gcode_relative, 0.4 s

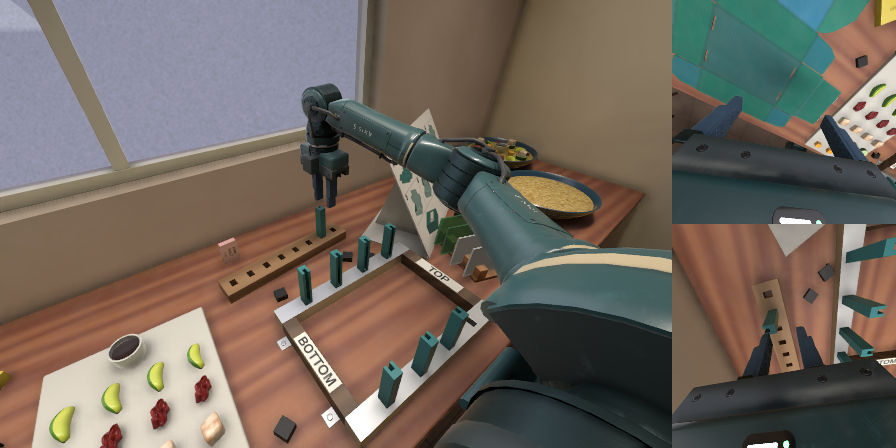R 564 -365 153, -1 0 -100, -100 -7 1, 35. L 341 418 216, 0 0 -100, 30 -95 0, 110. Base. Camera 100 -52 489, 65 -48 -59, -60 -80 0

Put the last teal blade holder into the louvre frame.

T1 G91 G1 X16.0 Y0.2 Z-11.8 A0.0 B0.1 C0.5 S34.8
